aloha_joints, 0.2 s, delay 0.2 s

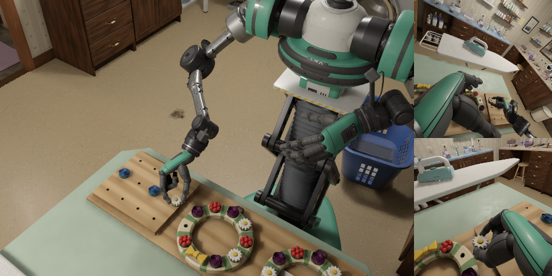R joints 25 42 -43 105 1 -59 118, 570 -185 91, 52 45 -73, 66 -75 0, 14, tips 16 26 124, 16 65 125, 7 45 63, -10 43 56, -22 42 51. L joints 27 45 -10 132 71 -65 77, 432 76 374, -2 -90 -44, -99 -3 12, 96, tips 15 12 123, 21 -106 124, 4 -106 125, -13 -107 122, -28 -104 102. Torso joints 330. Camera 1141 282 1021, -61 -39 -69, -54 84 1
[0.479, 0.794, -0.176, 2.297, 1.242, -1.140, 1.350, 1.00, 0.015, 0.012, 0.123, 0.021, -0.106, 0.124, 0.004, -0.106, 0.125, -0.013, -0.107, 0.122, -0.028, -0.104, 0.102, 0.443, 0.735, -0.746, 1.836, 0.015, -1.031, 2.051, 0.14, 0.016, 0.026, 0.124, 0.016, 0.065, 0.125, 0.007, 0.045, 0.063, -0.010, 0.043, 0.056, -0.022, 0.042, 0.051, 0.330]

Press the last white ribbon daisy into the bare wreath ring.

[0.480, 0.793, -0.176, 2.297, 1.242, -1.140, 1.352, 1.00, 0.015, 0.012, 0.123, 0.021, -0.106, 0.124, 0.004, -0.106, 0.125, -0.013, -0.107, 0.122, -0.028, -0.104, 0.102, 0.520, 0.567, -0.794, 1.714, -0.047, -1.065, 2.026, 0.00, 0.017, 0.040, 0.121, 0.017, 0.052, 0.121, 0.007, 0.044, 0.064, -0.011, 0.042, 0.056, -0.021, 0.041, 0.051, 0.330]
